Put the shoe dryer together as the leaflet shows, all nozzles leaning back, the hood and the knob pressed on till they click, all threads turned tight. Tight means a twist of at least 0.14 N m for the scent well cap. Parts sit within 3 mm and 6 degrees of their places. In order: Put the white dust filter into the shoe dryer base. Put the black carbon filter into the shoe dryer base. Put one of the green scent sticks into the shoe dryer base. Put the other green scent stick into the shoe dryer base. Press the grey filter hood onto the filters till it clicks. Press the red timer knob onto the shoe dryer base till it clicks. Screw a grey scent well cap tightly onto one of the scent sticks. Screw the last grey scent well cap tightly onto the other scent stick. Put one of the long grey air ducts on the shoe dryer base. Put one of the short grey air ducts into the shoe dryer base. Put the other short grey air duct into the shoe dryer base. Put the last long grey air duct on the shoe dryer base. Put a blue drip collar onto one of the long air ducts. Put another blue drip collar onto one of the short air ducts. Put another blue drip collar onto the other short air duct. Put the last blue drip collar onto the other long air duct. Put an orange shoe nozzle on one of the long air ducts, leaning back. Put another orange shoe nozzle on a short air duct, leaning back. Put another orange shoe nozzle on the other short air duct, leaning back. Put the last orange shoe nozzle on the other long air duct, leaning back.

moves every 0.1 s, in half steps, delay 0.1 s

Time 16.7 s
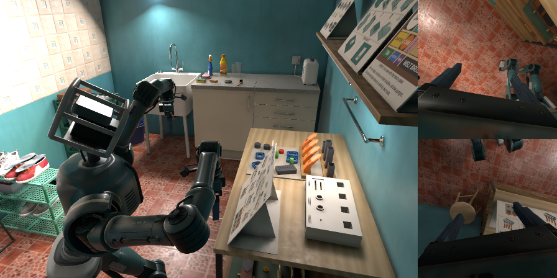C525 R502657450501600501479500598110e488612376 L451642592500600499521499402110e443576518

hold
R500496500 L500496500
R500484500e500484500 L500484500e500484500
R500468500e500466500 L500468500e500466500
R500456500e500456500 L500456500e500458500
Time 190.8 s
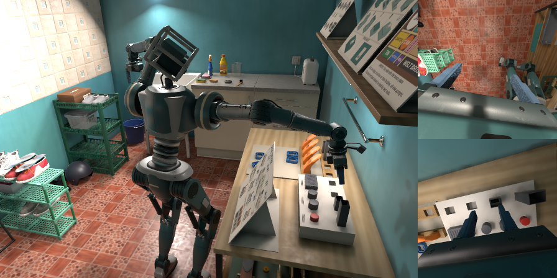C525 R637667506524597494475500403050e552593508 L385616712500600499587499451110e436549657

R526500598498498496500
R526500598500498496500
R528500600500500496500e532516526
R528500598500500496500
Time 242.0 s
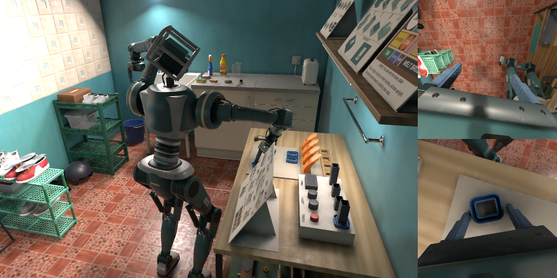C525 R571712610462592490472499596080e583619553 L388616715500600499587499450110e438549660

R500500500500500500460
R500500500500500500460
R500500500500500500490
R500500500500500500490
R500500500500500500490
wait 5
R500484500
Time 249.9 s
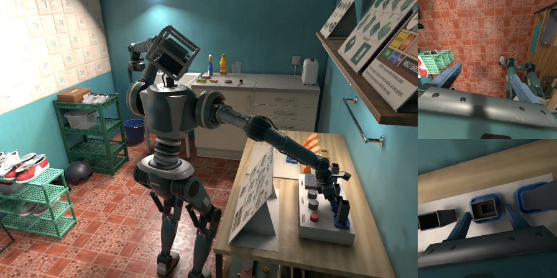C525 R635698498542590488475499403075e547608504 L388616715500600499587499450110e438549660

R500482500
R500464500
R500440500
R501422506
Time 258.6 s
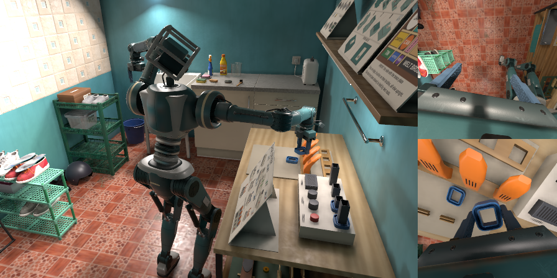C525 R625682592500600500539500408056e578614537 L388616715500600499587499450110e438549660

R494492402500464500500
R494492404500464500500
R494492402500464500500
R496492404500464502500
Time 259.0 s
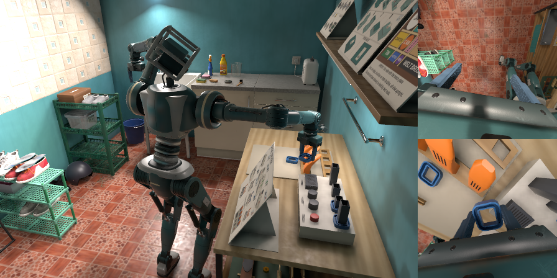C525 R624680570501600500563499422056e569605524 L388616715500600499587499450110e438549660

R500492404500464502500
R506492405500464500500e467488469
R520492406500464500500
R534492409500464500500
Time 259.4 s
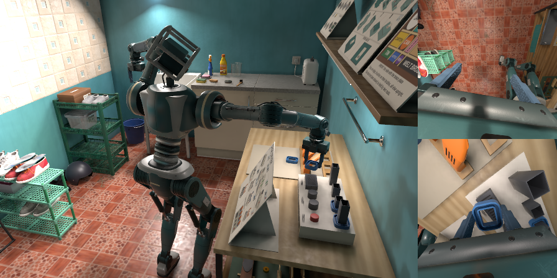C525 R626678546500600500584500445056e561600516 L388616715500600499587499450110e438549660

R551492413500466498500
R563492420500466498500
R564494430500470500500
R557500441498474500500
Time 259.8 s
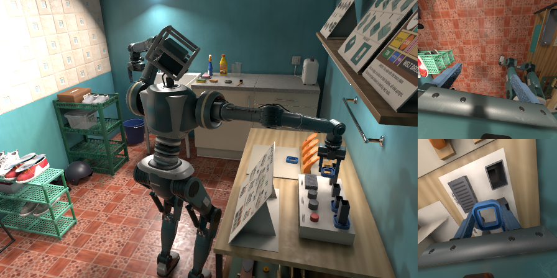C525 R636676530500600500594500465056e563602517 L388616715500600499587499450110e438549660

R535520465498484498500
R517536485
R506534495500498498500
R500522500
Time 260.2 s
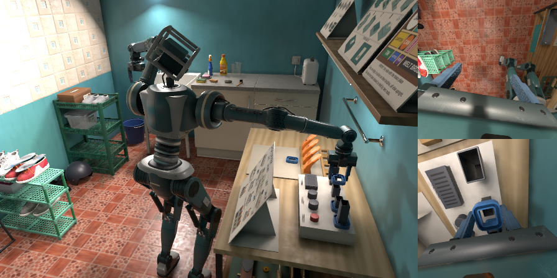C525 R643681523500600500597499475056e569607524 L388616715500600499587499450110e438549660

hold
R500502502
hold
hold
R500500498
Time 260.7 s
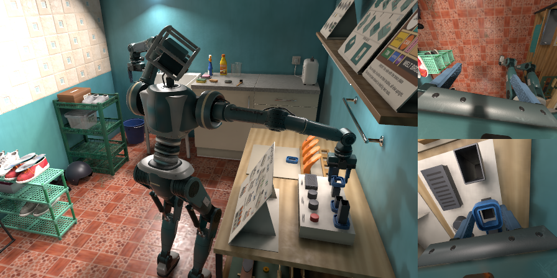C525 R643683523501600500597499475056e570608524 L388616715500600499587499450110e438549660

R498502498
R496506498500500502500
R498508498
R500510498
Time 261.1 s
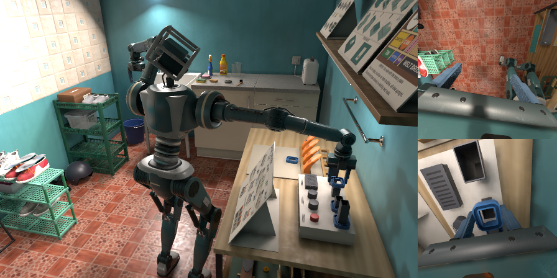C525 R642684523500600500597500475056e570608525 L388616715500600499587499450110e438549660

R500512498
R500512500
R500512502
R500512500
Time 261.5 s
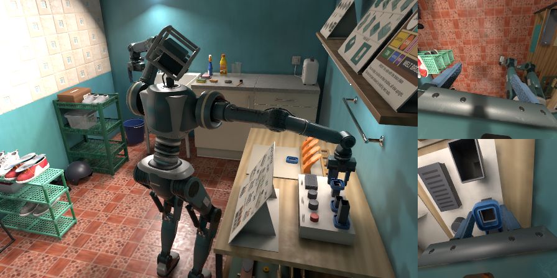C525 R642687523500600500597500475056e571609525 L388616715500600499587499450110e438549660

R500510500
R500510500
R500512500
R500510500
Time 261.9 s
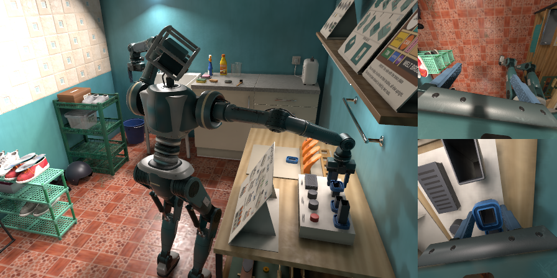C525 R642689523500600500597500475056e571609526 L388616715500600499587499450110e438549660

R500506500
hold
hold
R500514500
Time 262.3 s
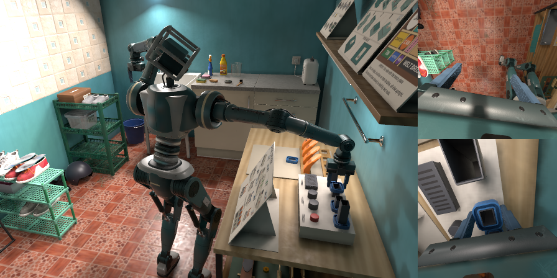C525 R642690523500600500597500475056e571610527 L388616715500600499587499450110e438549660

R500528500
R500534500
R500532500
R500524500
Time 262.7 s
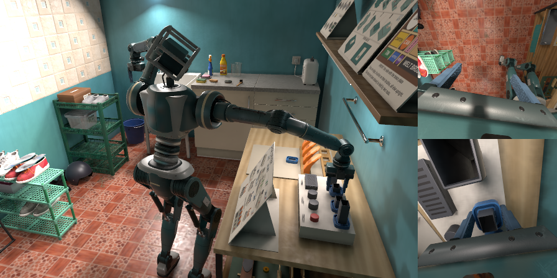C525 R642696523500600500597500475056e573612529 L388616715500600499587499450110e438549660

R500514498
R500506500
hold
hold
R500502500502500500510
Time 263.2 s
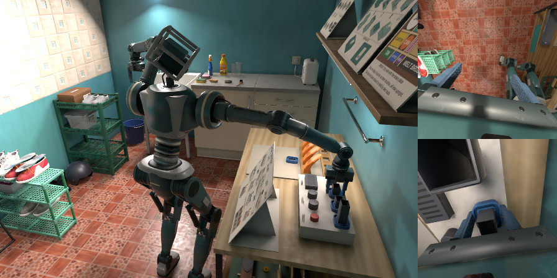C525 R642699523500600500597500475056e574613530 L388616715500600499587499450110e438549660

R500502500502500500509
R500502500500500500500
hold
R500496500
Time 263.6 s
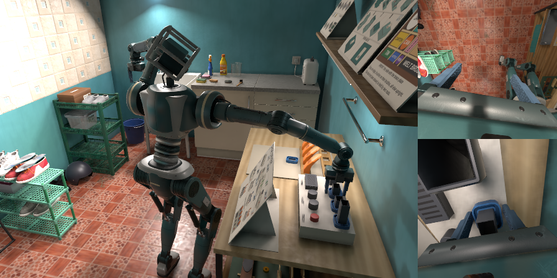C525 R642699523500600500597500475065e574613530 L388616715500600499587499450110e438549660

R500484500
R500468502
R500444500
R500422500
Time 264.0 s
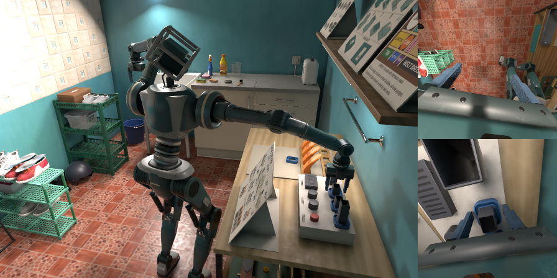C525 R643692523500600500597500475065e572610527 L388616715500600499587499450110e438549660

R498404504e475478468
R495400512502504500500
R491414537504518498500
R485440563506530497500
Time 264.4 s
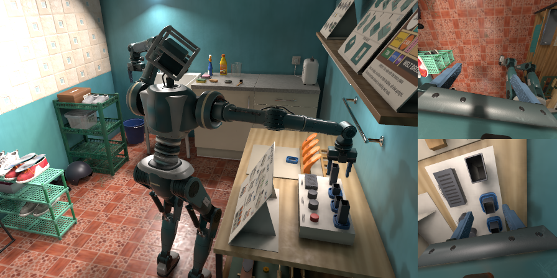C525 R642671527502600502595499469065e566605520 L388616715500600499587499450110e438549660

R481474582510536497500
R479504586510540495503
R477516588510542495500
R478516590509542493500e491500491
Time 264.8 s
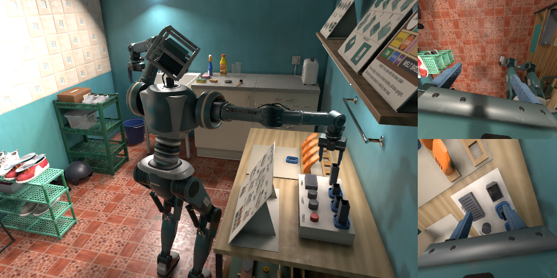C525 R638669543506600506584498446068e563602518 L388616715500600499587499450110e438549660

R479516588509542493500
R480516590509542493500
R479516588507542491500
R479516588507542491503
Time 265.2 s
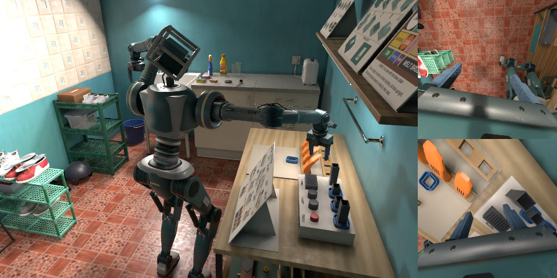C525 R633673565516598510560498420068e563601518 L388616715500600499587499450110e438549660

R479516588507542491500
R481516586505542490500
R481516584503542490500
R481516584503542490500
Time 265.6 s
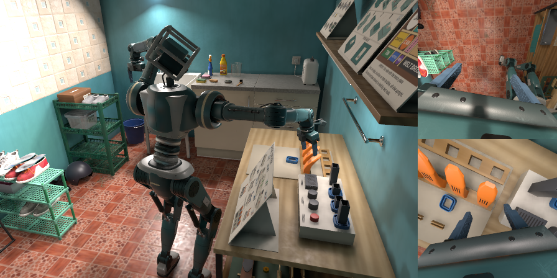C525 R629676582526596508535498406071e567602521 L388616715500600499587499450110e438549660

R481514586503542488500
R481514584501542488500
R481516582501542488500
R481516582499542488500
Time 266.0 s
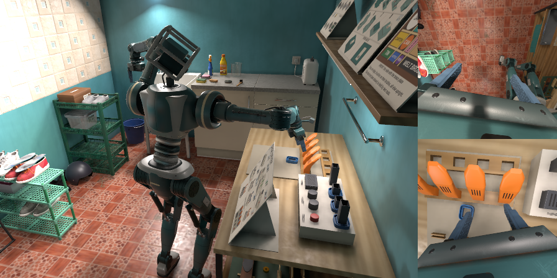C525 R624679601535594500504498400071e575610532 L388616715500600499587499450110e438549660

R481514584499542488500
R481518582499540488503e528550594
R484536568499532490500
R488554549499524492500
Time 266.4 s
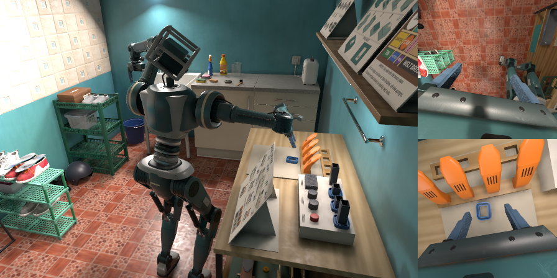C525 R620683620541590488473499404074e582622550 L388616715500600499587499450110e438549660

R492564525500514496500
R499558506
R500540500
R498524500
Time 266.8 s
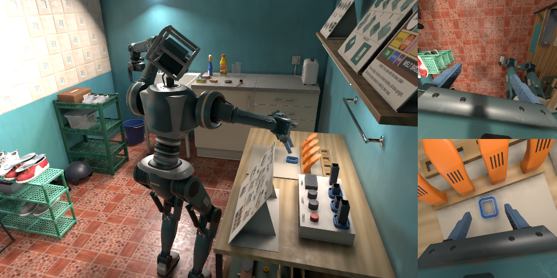C525 R618697624542589484465500406074e583630561 L388616715500600499587499450110e438549660

R500510500
hold
hold
hold
hold
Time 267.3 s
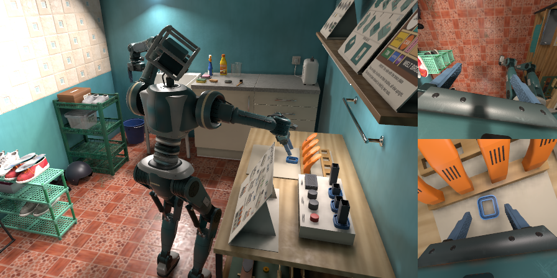C525 R618698624542589484465500406074e583630561 L388616715500600499587499450110e438549660

hold
R500500498
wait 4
Re505484506
R498502500e507474509
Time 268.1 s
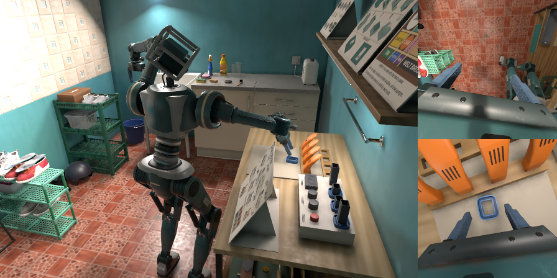C525 R618698624542589484465500406074e583629561 L388616715500600499587499450110e438549660

Re504478504
Re505480508
hold
Re502488504
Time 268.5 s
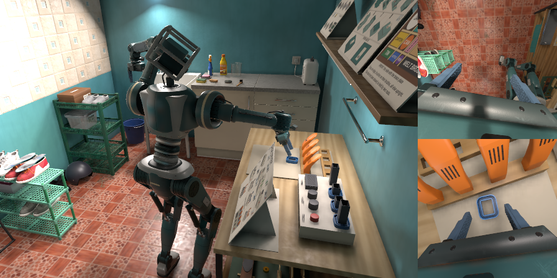C525 R618698624543589484465500406074e584625562 L388616715500600499587499450110e438549660

hold
hold
R500502500
R502510500502500498500
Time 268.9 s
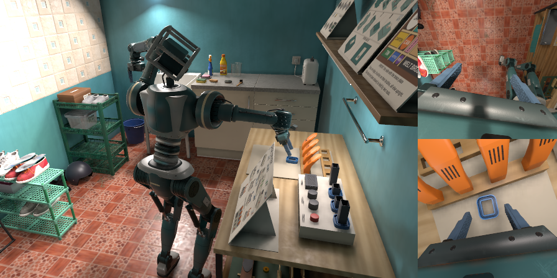C525 R618698624542589484465500406074e584623563 L388616715500600499587499450110e438549660

R504520502
R502532502
R502540500
R502540500500500498500
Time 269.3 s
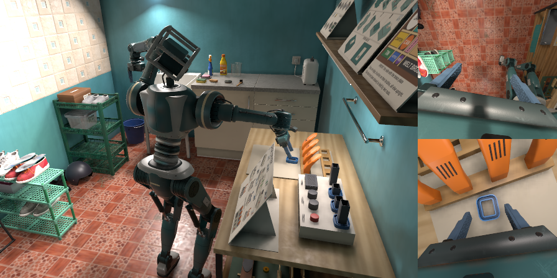C525 R619704624543589485465501406074e584626564 L388616715500600499587499450110e438549660

R500536500
R500526500
R500516500
hold
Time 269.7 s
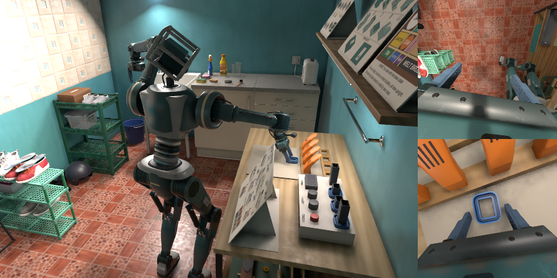C525 R619711624544588485465501406074e584628566 L388616715500600499587499450110e438549660

R500502500
R500500500500500500460
R500500500500500500460
R500500500500500500460
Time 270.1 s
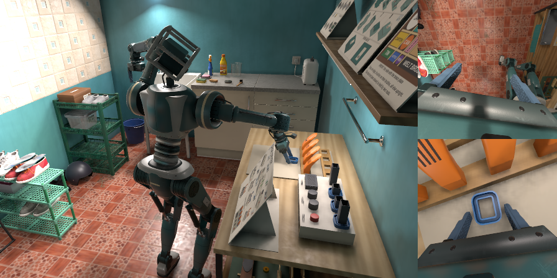C525 R619711624544588485465501406064e584628566 L388616715500600499587499450110e438549660

R500500500500500500460
R500500500500500500490
R500500500500500500490
R500500500500500500490
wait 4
R500484500
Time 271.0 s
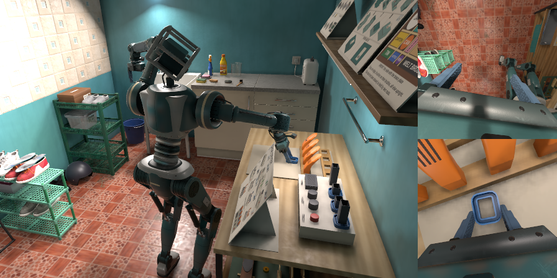C525 R619711624544588485465501406056e584628566 L388616715500600499587499450110e438549660

R500464500
R500436500
R500412500
R501398494500496502500
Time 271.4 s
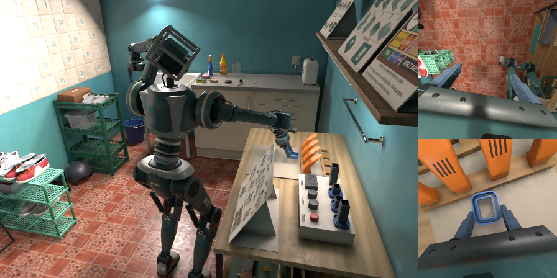C525 R619698624544588485465501406056e584624562 L388616715500600499587499450110e438549660

R507400483500490502500
R515414461500478500500
R523436440500464500500
R528458427500456500500
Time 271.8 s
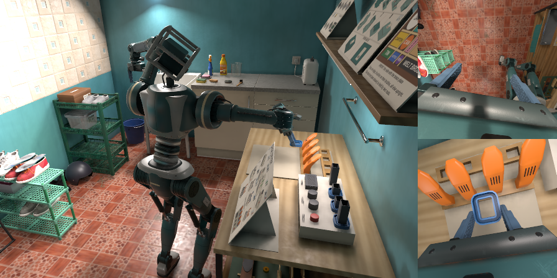C525 R621680618545589491478501402056e583618553 L388616715500600499587499450110e438549660

R529476421500454500500
R531484419500452502500
R529484421500452502500
R529484421500452500500e447484424
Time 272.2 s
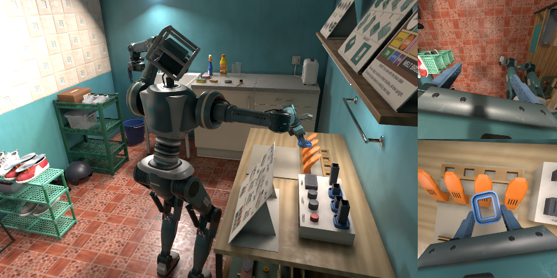C525 R628675600545589507514501401056e574612531 L388616715500600499587499450110e438549660

R529484419500452500500
R527484419502452500500
R527484419500452498500
R527482419500452498500
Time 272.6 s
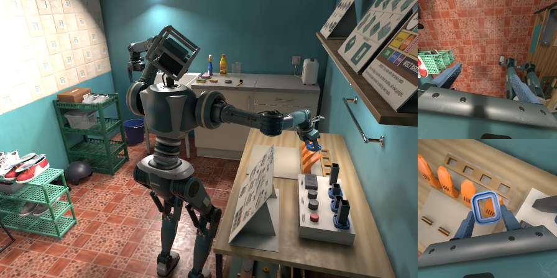C525 R635670580539589525552501415056e561608514 L388616715500600499587499450110e438549660

R527482419500452500500
R527484419500450500500e487520487
R527484419500450498500
R527484417500450498500
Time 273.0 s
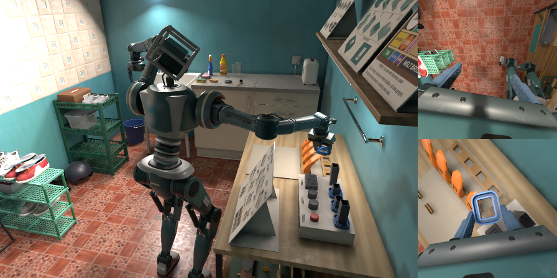C525 R641667564529589536577501436056e557610511 L388616715500600499587499450110e438549660

R525486418498452498500
R524486426498454498500
R522490434498460498500
R514512457500474498500
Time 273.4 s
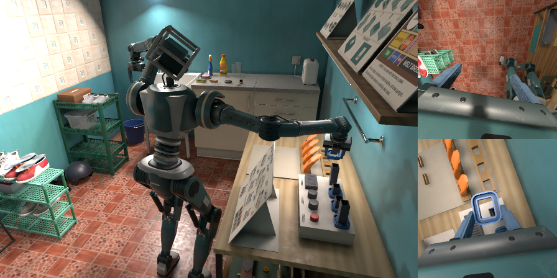C525 R646664546515589543594500466056e561613515 L388616715500600499587499450110e438549660

R506534479500488500500
R501534494
R500522498
R500510498
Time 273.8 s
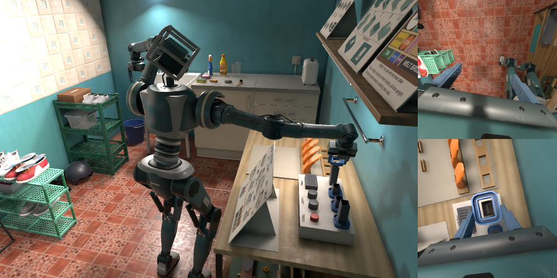C525 R647670542511589545597500475056e566614519 L388616715500600499587499450110e438549660

hold
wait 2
R500504500
R500510500498502498500
R500510500
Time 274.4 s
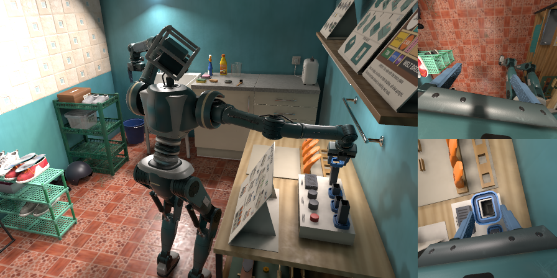C525 R647671542512589544597500475056e566614519 L388616715500600499587499450110e438549660

R500508498
R500510500
R500510502
R500508500
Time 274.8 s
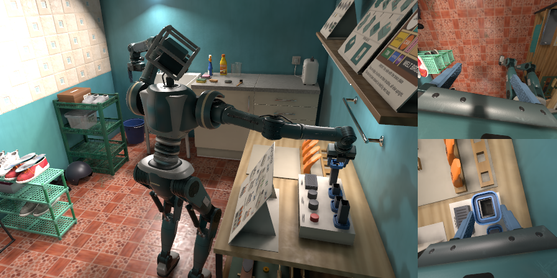C525 R647673542513589544596499474056e566614519 L388616715500600499587499450110e438549660

R500508500
R500510500
R500510500
R500508500
